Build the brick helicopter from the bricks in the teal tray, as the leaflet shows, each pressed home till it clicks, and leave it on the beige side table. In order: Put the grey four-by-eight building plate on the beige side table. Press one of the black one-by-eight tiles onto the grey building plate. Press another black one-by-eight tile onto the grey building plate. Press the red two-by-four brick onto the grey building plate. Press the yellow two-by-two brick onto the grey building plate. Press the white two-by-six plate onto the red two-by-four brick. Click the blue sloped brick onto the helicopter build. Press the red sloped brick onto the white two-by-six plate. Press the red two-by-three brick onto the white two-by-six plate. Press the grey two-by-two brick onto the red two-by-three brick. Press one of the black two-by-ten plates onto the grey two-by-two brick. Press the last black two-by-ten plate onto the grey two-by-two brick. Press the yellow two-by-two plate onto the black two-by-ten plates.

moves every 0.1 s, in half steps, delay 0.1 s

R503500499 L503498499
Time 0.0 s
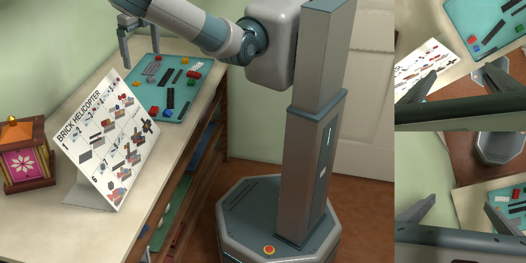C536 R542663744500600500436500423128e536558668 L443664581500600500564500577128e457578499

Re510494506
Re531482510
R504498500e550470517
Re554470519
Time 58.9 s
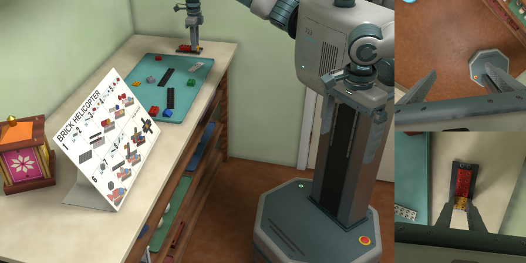C536 R485732744500600499530501595031e488611679 L581664453500600500450500586128e662578437

R503528499
R503528499500500500500
hold
R503512499
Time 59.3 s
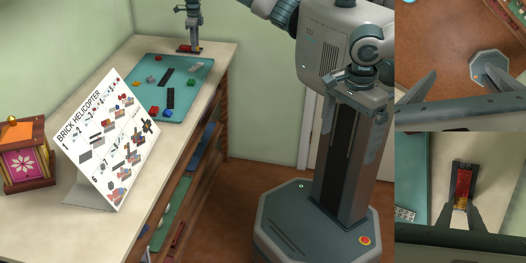C536 R485733744500600501530500595031e488612679 L581664453500600500450500586128e662577437

R501498498
R501496498
hold
hold
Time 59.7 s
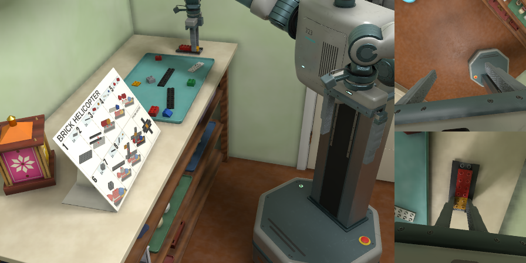C536 R485734744500600501531499595031e488611679 L581664453500600500450500586128e662578437

hold
R503496499500500500511
hold
hold
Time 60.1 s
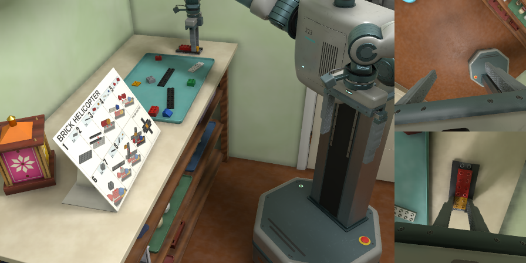C536 R485733743500600500530500595042e488611679 L581664453500600500450500586128e662578437

hold
R503494499
R503474495500496500500
R502454488500490500500
R503450474500476500500
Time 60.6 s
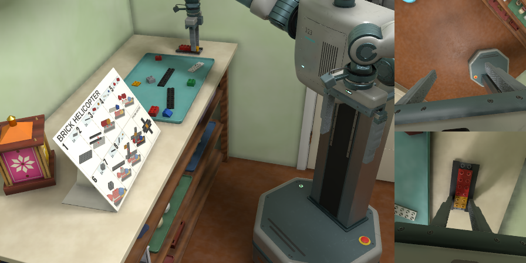C536 R485731743500600500529500596042e488611678 L581664453500600500450500586128e662578437

R506462460500466500500
R507476454500458500500e500460470
R507486451500456500500
R505492450500456500500
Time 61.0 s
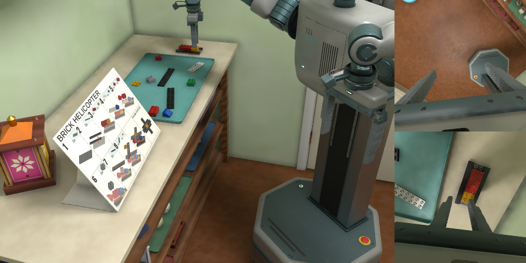C536 R486725737500600500510500599042e488603674 L581664453500600500450500586128e662578437

R503494449498456499500
R505496450498456499500
R505498450498454499500
R506498448500454500500
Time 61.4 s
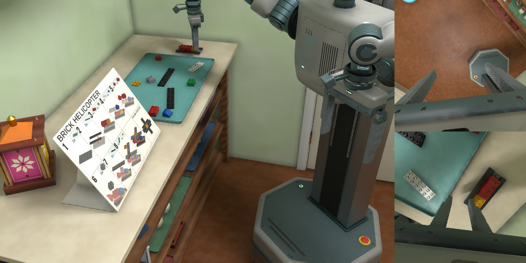C536 R486725730500600500487500599042e489597670 L581664453500600500450500586128e663578437

R506498448500454500500
R505496450500456500500
R505498450500456500500
R506498448498456499500
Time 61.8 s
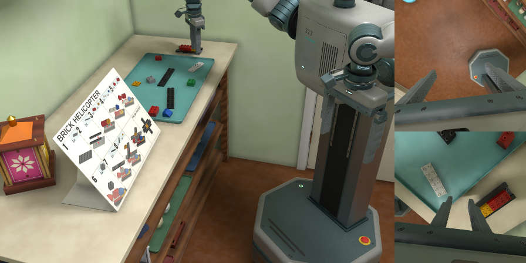C536 R487725720500600501458499591042e492591669 L581664453500600500450500586128e663578437

R506498448498456499500
R505498450500456500500
R505500450499456502500
R507502451500454500500
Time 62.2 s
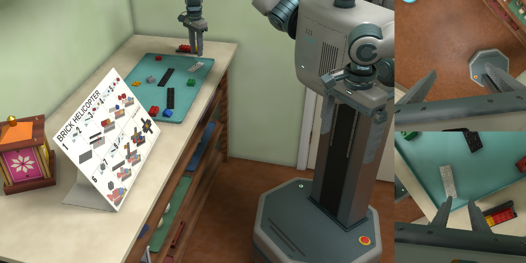C536 R487725711500600500436500577042e495586668 L581664453500600500450500586128e663578437

R507504451498456499500
R505512459498464499500
R503518470500472500500
R502518480
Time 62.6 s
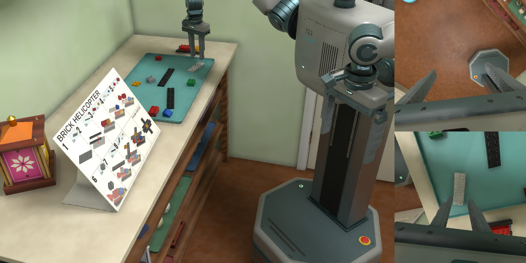C536 R488726704500600500420500559042e498582669 L581664453500600500450500586128e663578437

R502510492500492500500
hold
hold
hold
R503510499
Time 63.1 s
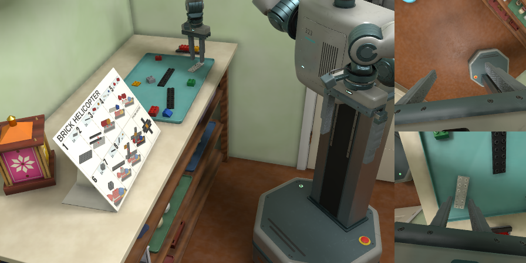C536 R488728702500600500416500555042e499583670 L581664453500600500450500586128e663578437

R503524499
R502534501
R502536501
R502526501
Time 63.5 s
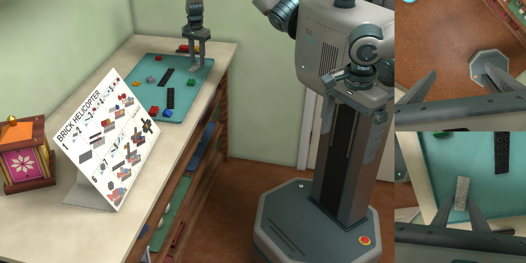C536 R488732702500600500416500555042e498585672 L581664453500600500450500586128e663578437

R502516501
Re495508502
hold
R503498499
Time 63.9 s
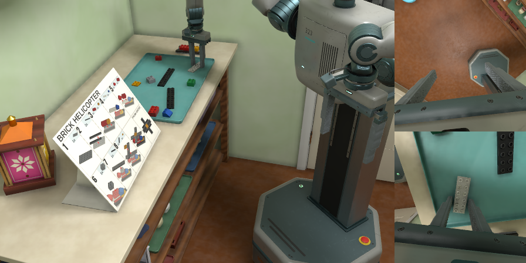C536 R488735702500600500417500555042e498588675 L581664453500600500450500586128e663578437

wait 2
R503498499500500500460
R503498499500500500460
R503498499500500500460
hold
R502498501500500500460
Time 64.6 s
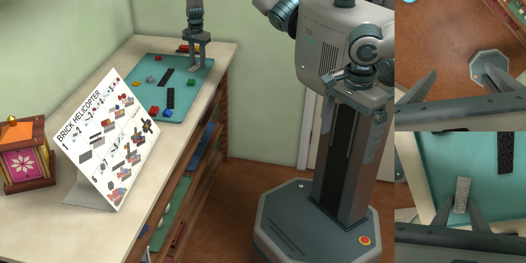C536 R488735702500600500416500555041e497588674 L581664453500600500450500586128e663578437

hold
R502484501
R502456501
R500438509499508502500
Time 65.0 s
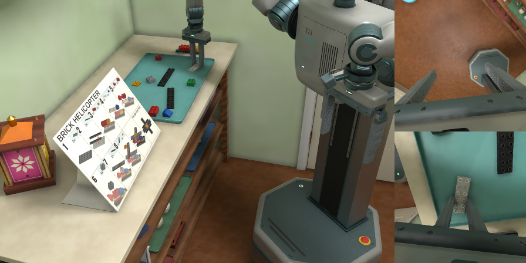C536 R488734702500600500416500555031e497588674 L581664453500600500450500586128e663578437

R493434526499522502500
R489448540500534500500
R485466551500542500500e471510466
R482482557500546500500
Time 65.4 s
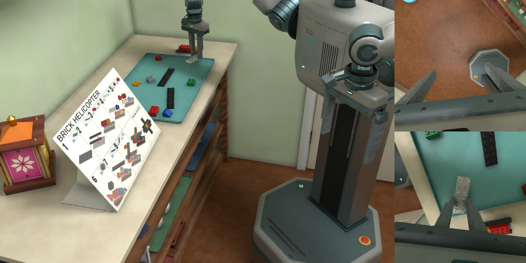C536 R487725706500600500424500565031e498583668 L581664453500600500450500586128e662578437

R483492559500546500500
R484496557500546500500
R487496557502546501500
R485498556502548501500
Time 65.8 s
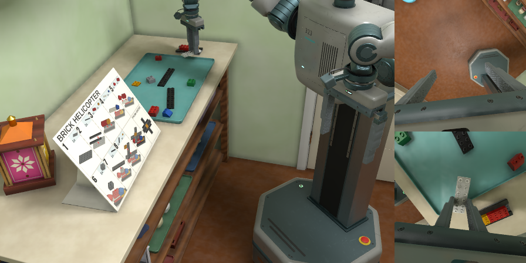C536 R484723716501600499445501583031e492588666 L581664453500600500450500586128e663578437

R484498557502548501500
R484498557502546501500
R484498557502546501500
R484498557502546501500
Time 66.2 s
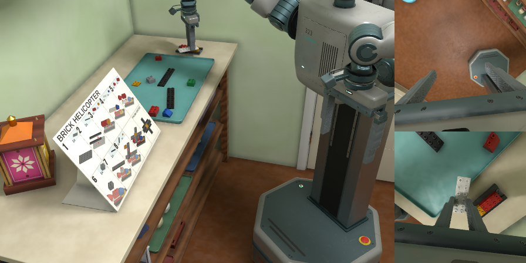C536 R481723726500600500470500595031e488595667 L581664453500600500450500586128e663578437

R484498557500546500500
R484498557500546500500
R485498556500546500500
R485500556502546501500
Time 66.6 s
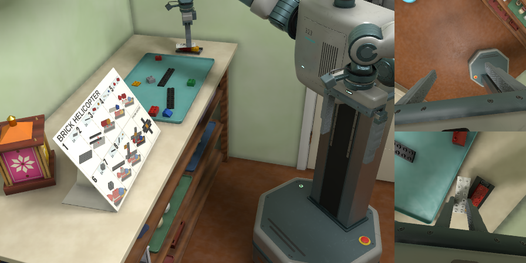C536 R477723735501600499497501600031e486602669 L581664453500600500450500586128e663578437

R485504556502546501500
R487512552501542503500
R490524543501534503500
R493524528501524503500
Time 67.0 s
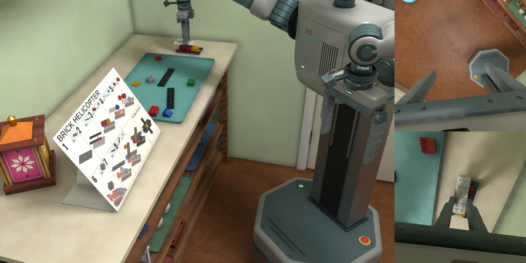C536 R475725745501600499523500597031e485611674 L581664453500600500450500586128e663578437

R497516514
hold
hold
hold
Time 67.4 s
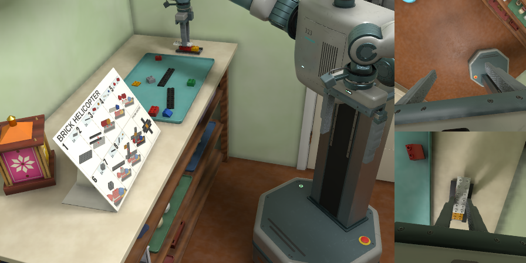C536 R474728747500600500531500595031e485615677 L581664453500600500450500586128e663578437

hold
R503500499
R503502499500498500500
R503502499
R503504499
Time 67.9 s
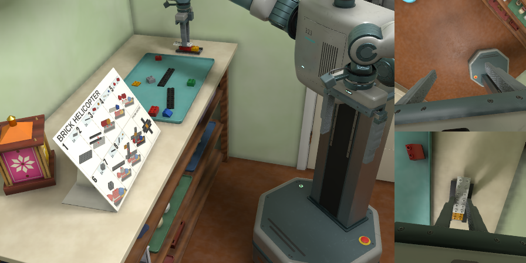C536 R474728747500600500531500595031e485615677 L581664453500600500450500586128e663578437

R503506499
R503508499
R503518499
R503530499
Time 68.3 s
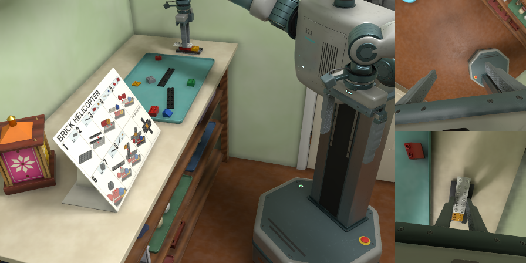C536 R474729747500600500530500595031e485616677 L581664453500600500450500586128e663578437

R503532499
R503528499
R502510501
R502496501
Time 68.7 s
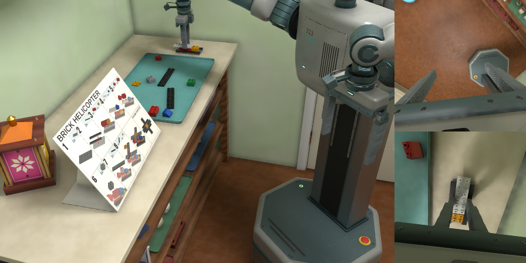C536 R474731747500600501530499595032e485617678 L581664452500600500450500586128e662578437

R502492501
hold
hold
hold
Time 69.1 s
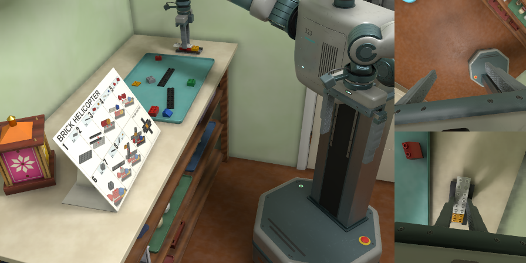C536 R474731747500600500530500595032e485617678 L581664453500600500450500586128e663578437

hold
hold
R501498498500500500511
hold
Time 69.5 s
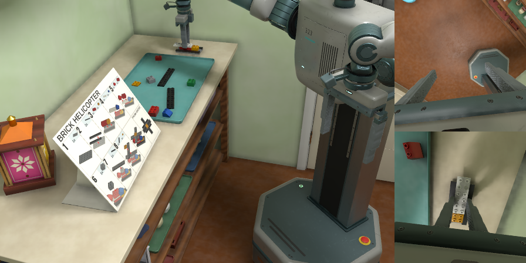C536 R474730747500600500530500595031e485616677 L581664453500600500450500586128e663578437

hold
hold
R503496499
R503482490
R499460477
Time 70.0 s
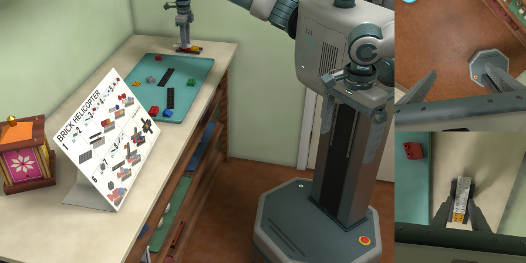C536 R474730747500600500530500595042e485616677 L581664453500600500450500586128e663578437

R495454447
R492462415500502500500
R488478386
R488490370
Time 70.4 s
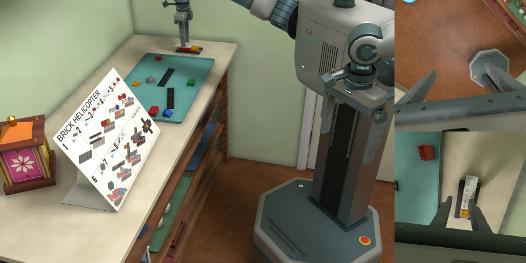C536 R473725740500600500530500595042e483610670 L581664453500600500450500586128e663578437

R487498362
R486500361500502500500
R487500360
R487498360498502499500
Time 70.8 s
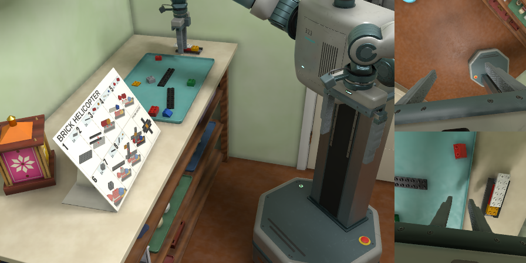C536 R470724717499600500531500595042e480601654 L581664453500600500450500586128e662578437

R487498360498502499500
R486498361498502499500
R486500361
R486500361498502499500
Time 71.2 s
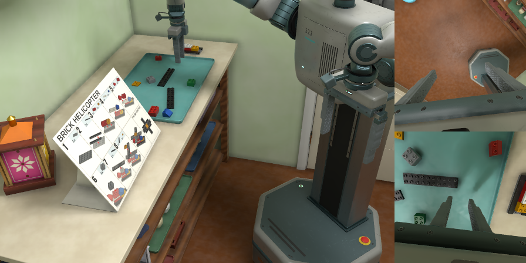C536 R468724694500600500532500595042e478595636 L581664453500600500450500586128e663578437

R487500360
R486500361500502500500
R486500361
R486500361498502499500
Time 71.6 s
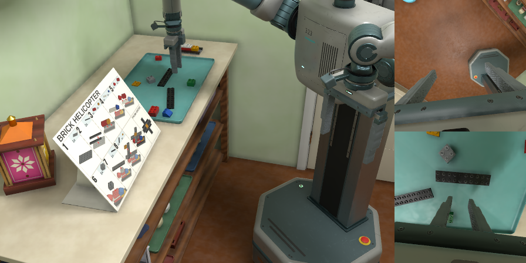C536 R465724670500600500533500594042e479591618 L581664453500600500450500586128e663578437

R486500361498502499500
R486500361
R484500360499502502500
R484500360e536524357
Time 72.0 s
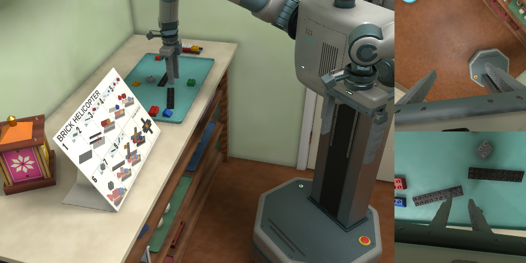C536 R462724646500600501534499594042e482590597 L581664453500600500450500586128e663578437

R486500361497502501500e543552332
R486502361498502499500e551560334
R486502369
R487504380
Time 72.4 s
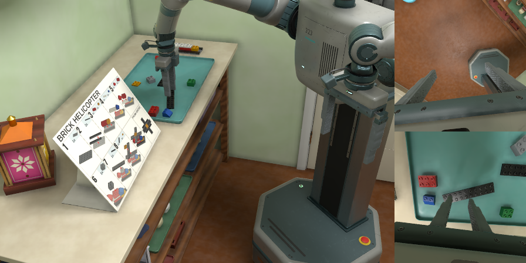C536 R460724622500600501535500594042e490596571 L581664453500600500450500586128e663578437

R489512405
R493522427497502501500
R495522456
R497514477
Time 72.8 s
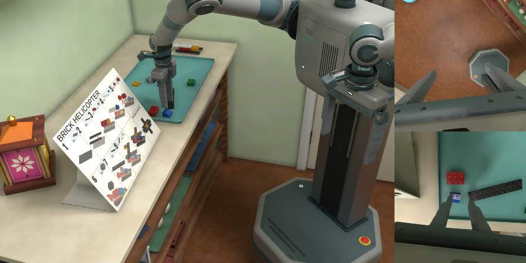C536 R458726604500600500536499593042e497601557 L581664453500600500450500586128e663578437

hold
R502502501500500500500
hold
hold
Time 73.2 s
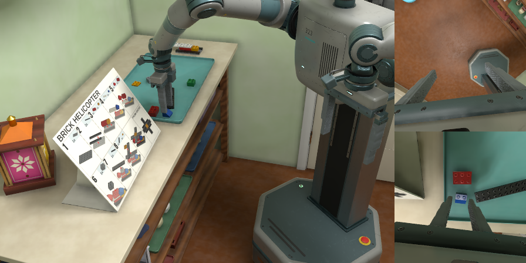C536 R458728601500600500537500593042e498602555 L581664453500600500450500586128e663578437

R501508503500498500500
R500518504
R500526504
R501528503500498500500
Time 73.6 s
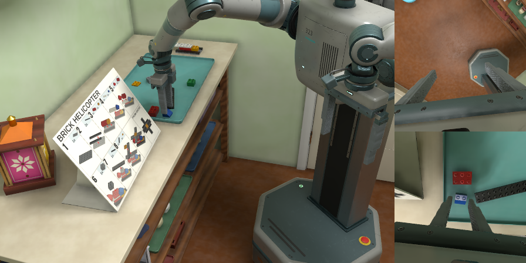C536 R458730601500600500536500593042e497603555 L581664453500600500450500586128e663578437

R501522503
R501514503
R501506503
hold
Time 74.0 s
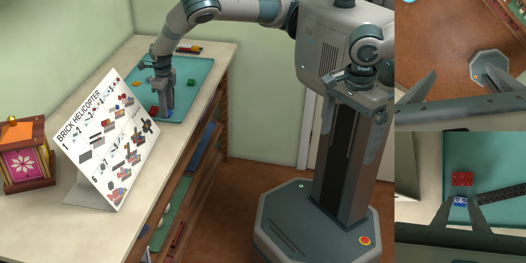C536 R458734601500600500535500594042e496606555 L581664453500600500450500586128e663578437

hold
hold
hold
R500500504
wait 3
R501500503500500500460
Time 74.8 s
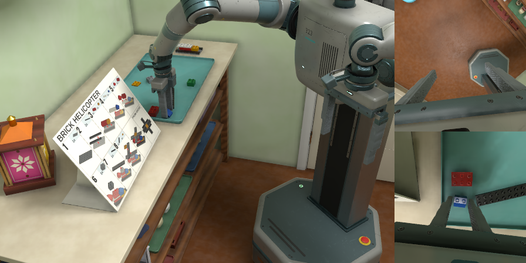C536 R457734602500600500535500594042e495606556 L581664453500600500450500586128e663578437

R501500503500500500460
R501500503500500500460
hold
R501494503
R501470507
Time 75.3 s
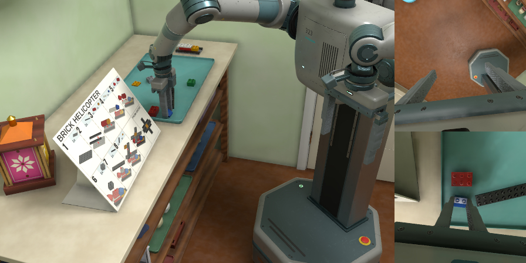C536 R457734602500600501535499594031e495607556 L581664453500600500450500586128e663578437

R503444515
R510438544
R519448577e485454551
R525468610498500499500e462464577
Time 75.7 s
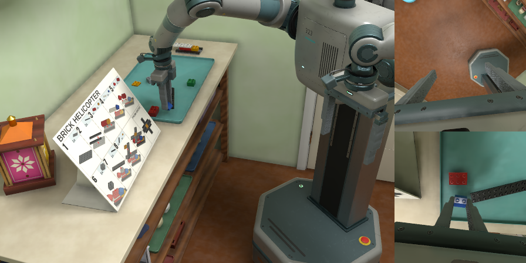C536 R458726606500600501535499594031e497602556 L581664452500600500450500586128e663578437

R526484629e449474595
R530494638500498500500
R531496641
R531496641
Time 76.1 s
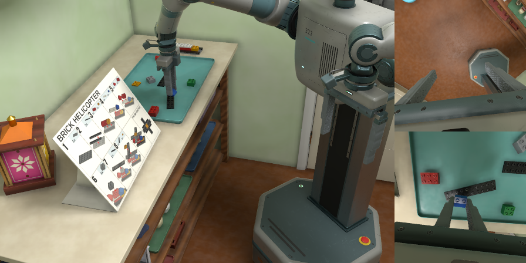C536 R462723627500600500534500594031e490596571 L581664453500600500450500586128e663578437

R533496642501498498500
R532496644
R530496643
R530496643e471500626
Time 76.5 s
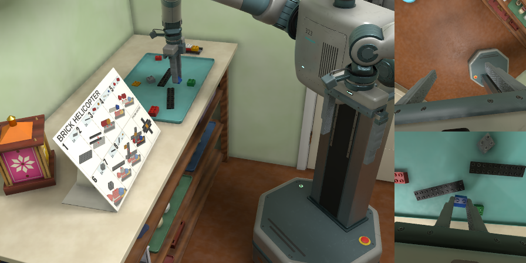C536 R467723651500600500534500594031e481595591 L581664453500600500450500586128e663578437

R531496641502498501500e478500625
R531494641e483506621
R534496640
R531496641
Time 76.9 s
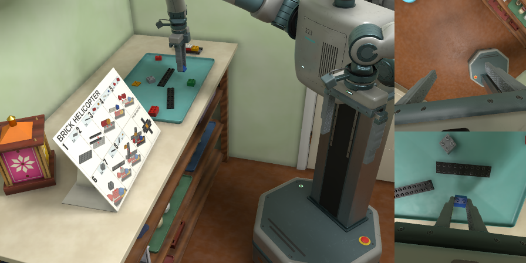C536 R472722674500600500533500595031e477595612 L581664453500600500450500586128e663578437

R531496641500498500500
R531496641
R532494639
R532494639
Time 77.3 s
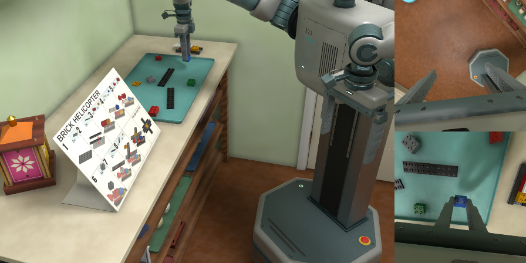C536 R476722698500600499532501595031e476598633 L581664453500600500450500586128e663578437

R532494639
R532496639502498501500
R532496639
R531498629
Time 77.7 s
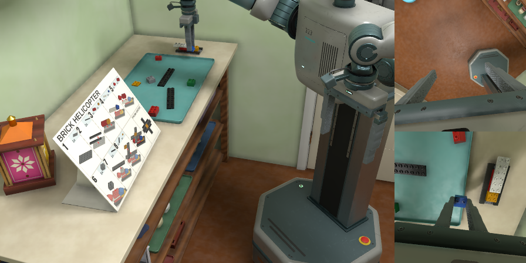C536 R481721722500600499531501595031e478603652 L581664453500600500450500586128e663578437

R527502616
R521514590
R515526563
R510522535
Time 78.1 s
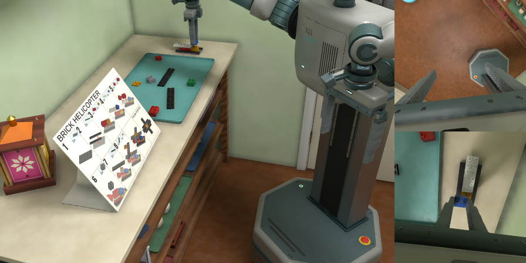C536 R485722739500600499531501595031e482610668 L581664453500600500450500586128e663578437

hold
R503502504
hold
hold
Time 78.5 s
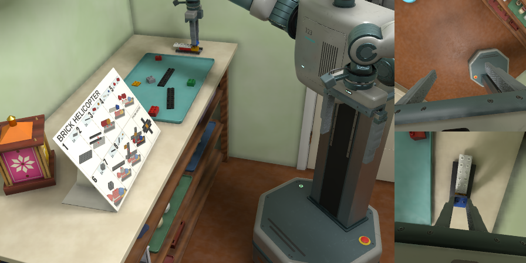C536 R486725744500600500531500595031e483613672 L581664453500600500450500586128e663578437

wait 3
R504496497
R505496496
hold
hold
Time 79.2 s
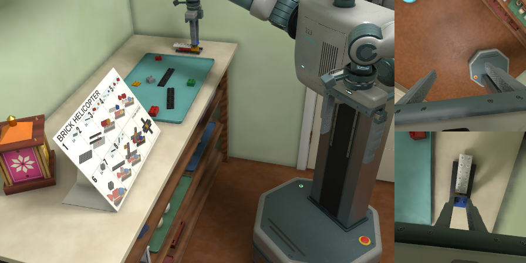C536 R486725744500600500531500595031e483613672 L581664453500600500450500586128e662578437

hold
R498504499500498500500
R497512501
R497514501
R499510502
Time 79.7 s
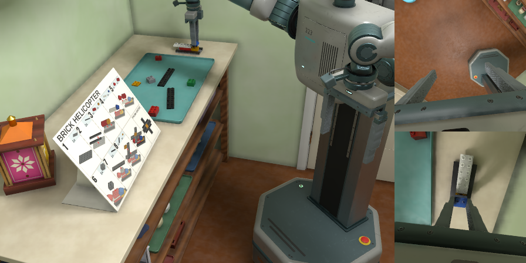C536 R485726744500600500530500595031e483613672 L581664453500600500450500586128e663578437

R499506502
R500504500
R501506498
R503510499
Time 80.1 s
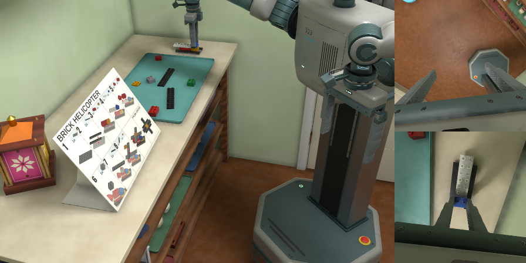C536 R485728744500600500530500595031e483614673 L581664453500600500450500586128e663578437

R503520499
R503530499
R503530499
R503522499
